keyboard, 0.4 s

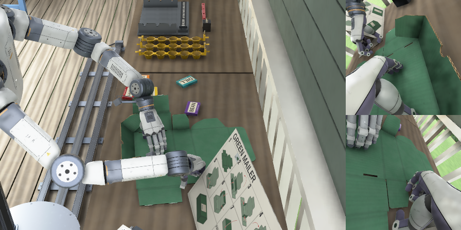R 40 1117 1144, 5 99 11, 42 -12 90, 28, tips 16 17 106, 16 77 107, 6 44 74, -10 40 66, -21 39 60. L -104 1120 1327, 2 100 -3, -34 4 94, 96, tips 15 14 122, 21 -106 124, 5 -104 125, -13 -107 122, -28 -104 102. Base. Camera 1135, -1 59 81, 100 1 0

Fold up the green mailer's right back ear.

L> x1 thumb 0 -3 0 middle -1 -3 1
